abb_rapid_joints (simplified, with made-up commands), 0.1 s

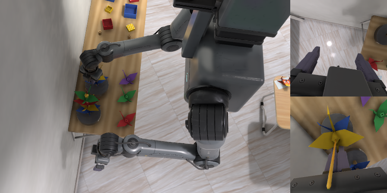R joints 9 1 -15 74 -19 -84 -31, 451 -144 931, -2 -3 -100, -90 43 0, 5. L joints -19 -1 1 116 1 -86 -2, 364 250 1029, 21 0 -98, 0 -100 0, 94. Torso joints 706. Base. Camera 284 612 2484, -5 -41 -91, -99 -8 10
T_ROB_R: MoveAbsJ [8.7,1.2,-14.7,74.5,-19.0,-83.6,-31.3], v10, fine, tool0;
T_ROB_R: g_MoveTo 5.0;
T_ROB_L: MoveAbsJ [-19.0,-0.7,0.8,116.4,1.3,-85.5,-2.3], v10, fine, tool0;
T_ROB_L: g_MoveTo 94.0;
Set_torso [705.8];
Set_base [0.0,0.0,0.0];

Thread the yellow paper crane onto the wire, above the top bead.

T_ROB_R: MoveAbsJ [9.2,1.5,-15.4,72.5,-18.6,-82.0,-31.2], v80, fine, tool0;
T_ROB_R: g_MoveTo 16.0;
Set_base [0.0,-0.2,0.0];
